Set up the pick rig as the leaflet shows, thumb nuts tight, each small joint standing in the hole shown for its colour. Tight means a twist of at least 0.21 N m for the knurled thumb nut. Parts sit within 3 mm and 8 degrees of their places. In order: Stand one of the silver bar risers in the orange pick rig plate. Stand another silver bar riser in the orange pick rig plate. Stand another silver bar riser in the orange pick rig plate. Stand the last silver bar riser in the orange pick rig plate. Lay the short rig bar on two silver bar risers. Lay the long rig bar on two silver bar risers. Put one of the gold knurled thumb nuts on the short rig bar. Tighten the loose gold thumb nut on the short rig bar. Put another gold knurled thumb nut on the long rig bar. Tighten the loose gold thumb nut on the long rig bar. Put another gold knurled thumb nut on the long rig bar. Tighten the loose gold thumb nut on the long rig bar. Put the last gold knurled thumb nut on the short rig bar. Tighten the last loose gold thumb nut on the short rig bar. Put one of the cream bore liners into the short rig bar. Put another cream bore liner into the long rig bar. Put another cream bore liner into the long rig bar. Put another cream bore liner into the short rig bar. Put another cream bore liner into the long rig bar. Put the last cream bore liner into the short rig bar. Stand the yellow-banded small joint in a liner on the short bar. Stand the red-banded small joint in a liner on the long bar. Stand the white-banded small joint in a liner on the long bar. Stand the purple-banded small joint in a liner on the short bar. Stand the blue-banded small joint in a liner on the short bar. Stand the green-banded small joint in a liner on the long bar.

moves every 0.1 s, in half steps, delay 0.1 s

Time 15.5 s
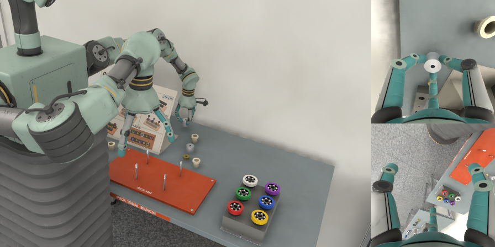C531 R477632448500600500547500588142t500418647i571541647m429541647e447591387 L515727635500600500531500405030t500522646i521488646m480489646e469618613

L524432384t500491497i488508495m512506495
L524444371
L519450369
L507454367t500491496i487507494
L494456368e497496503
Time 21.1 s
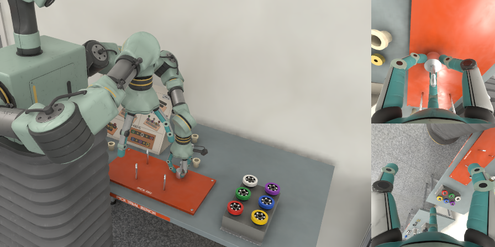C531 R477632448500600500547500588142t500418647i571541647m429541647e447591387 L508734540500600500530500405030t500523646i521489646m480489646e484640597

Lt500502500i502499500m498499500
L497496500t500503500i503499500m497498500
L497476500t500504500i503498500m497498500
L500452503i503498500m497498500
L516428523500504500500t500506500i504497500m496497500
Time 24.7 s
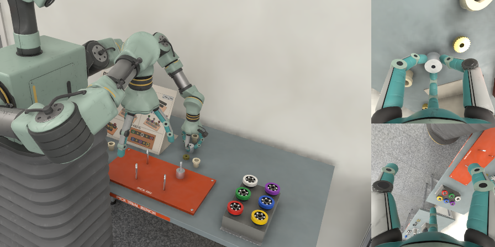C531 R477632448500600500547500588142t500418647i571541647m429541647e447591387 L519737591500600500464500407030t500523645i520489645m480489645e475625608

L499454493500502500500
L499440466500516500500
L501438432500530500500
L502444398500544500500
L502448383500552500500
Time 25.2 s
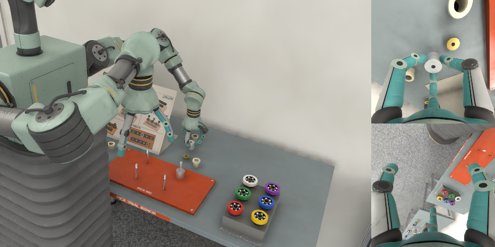C531 R477632448500600500547500588142t500418647i571541647m429541647e447591387 L519728584500600500454500411030t500523645i520489646m480489645e474621610

L498452375500558500500
L492452375500560500500
L485450376500560500500
L478446380500562500500
L469442385500562500500e538514468
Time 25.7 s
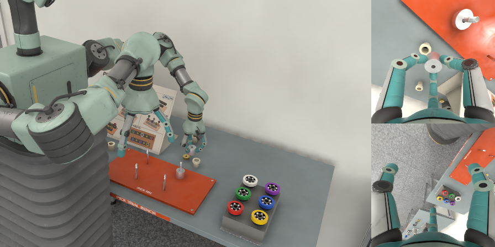C531 R477632448500600500547500588142t500418647i571541647m429541647e447591387 L519718558500600500421500439030t500523645i520489646m480489645e480626605

L460438390500564500500
L449434395500564500500
L438430402500564500500
L428432409500564500500
L422436414500562500500
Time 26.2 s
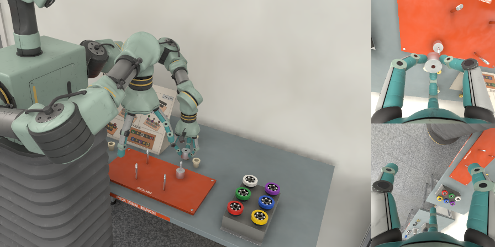C531 R477632448500600500547500588142t500418647i571541647m429541647e447591387 L509704535501600500402501483030t500523645i520489646m480489645e488627598

L416456419500560503500
L420476427500556503500
L440508446499542501500
L462526467500526500500
L482528486
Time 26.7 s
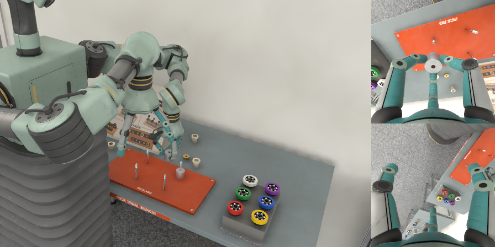C531 R477632448500600500547500588142t500418647i571541647m429541647e447591387 L494699519500600500403500523030t500523645i520489646m480489645e495632588

hold
hold
hold
hold
hold
hold
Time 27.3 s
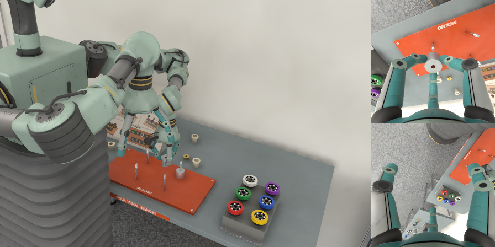C531 R477632448500600500547500588142t500418647i571541647m429541647e447591387 L493702518500600500403500526030t500523645i520489646m480489645e496633587

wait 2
L497512500
L496528498
L496544498
L497548497
L496544498
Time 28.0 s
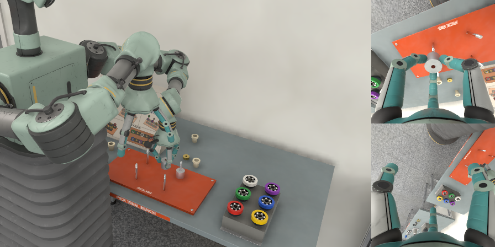C531 R477632448500600500547500588142t500418647i571541647m429541647e447591387 L493707518500600500403500525030t500523645i520489646m480489645e495636587

L496536498
L496526498
L497520500
L497516500i488504495m511506495
L499514499
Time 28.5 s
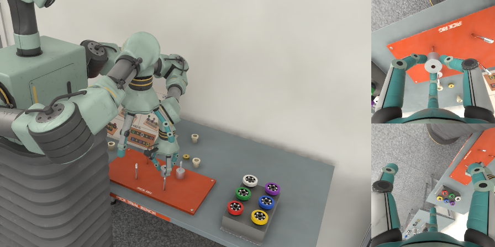C531 R477632448500600500547500588142t500418647i571541647m429541647e448591387 L493715518500600500403500525030t500523645i520489646m480489645e495639586

hold
hold
L496498498
hold
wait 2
L497516500
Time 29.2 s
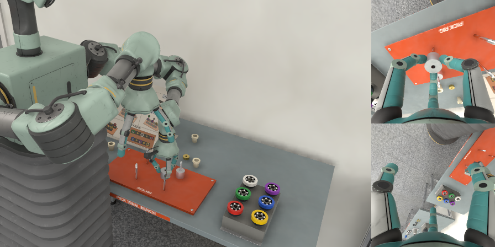C531 R477632448500600500547500588142t500418647i571541647m429541647e447591387 L493717518500600500403500525030t500523645i519488646m479489645e495640586

L497538500
L497562500
L497570500
L497566500
L497554500
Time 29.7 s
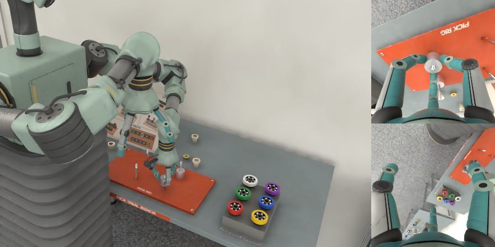C531 R477632448500600500547500588142t500418647i571541647m429541647e447591387 L493729518500600500403500526030t500523645i519488646m479489645e494646584

L497534500
L499518499t500495498i491504496m509504496
L497506500t500498499i497502499m503501499
Lt500501500i501500500m499500500
L497498500t500502500i502499500m498499500
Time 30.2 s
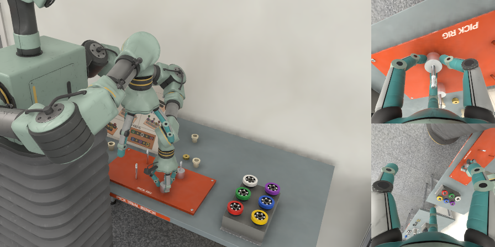C531 R477632448500600500547500588142t500418647i571541647m429541647e448591387 L493734518500600500403500526032t500524645i520488646m478489646e493649583

L497496500t500503500i503498500m497499500
L497480500500498500500m498499500
L497458500500494500500
L499428499500488500500t500502500i502499500m499499500
L497408500500484500500t500505501i505497501m497497501
L499394499500482500500m496497501
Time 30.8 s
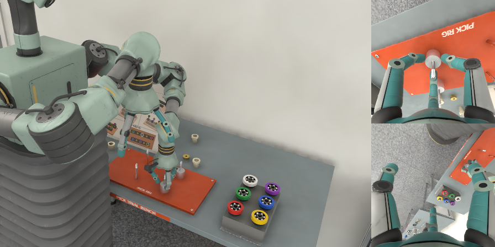C531 R477632448500600500547500588142t500418647i571541647m429541647e448591387 L493727518500600500402500521039t500528645i524486646m476487646e494644585

L496394498500484500500t500504501m497497501
L496410498500486500500
L497432500500490500500m499499500
L497460500
L497480500501496501500
